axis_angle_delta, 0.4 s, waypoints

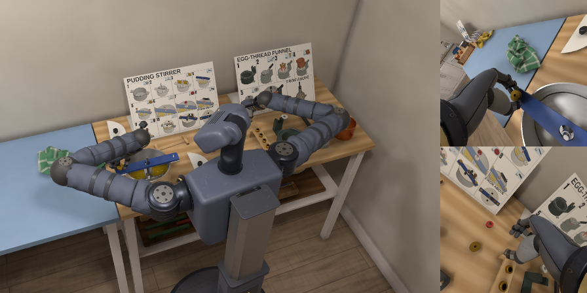R 523 -359 103, 0 0 -100, 100 -1 0, 36, tips 15 22 124, 24 72 125, 6 72 125, -10 40 66, -22 39 60. L 461 261 123, 0 -1 -100, -58 -81 1, 21, tips 15 -28 124, 24 -64 125, 6 -64 125, -10 -43 56, -22 -42 51. Base. Camera -761 517 1520, 60 -35 -72, -45 -89 6

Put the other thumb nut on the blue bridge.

right position: -2.9 6.5 -5.2; rotation: 0.02 0.02 1.00 10.9; gripper: 3.6; thumb: 0.0 0.0 0.0; index: 0.0 0.0 0.0; middle: 0.0 0.0 0.0; ring: 0.0 0.0 0.0; little: 0.0 0.0 0.0
left position: 0.0 0.0 0.0; gripper: 0.6; thumb: 0.1 -0.9 -0.2; index: -0.1 0.4 -0.1; middle: 0.0 0.5 -0.2; ring: 0.0 0.0 0.0; little: 0.0 0.0 0.0
base: 0.0 0.0 0.0
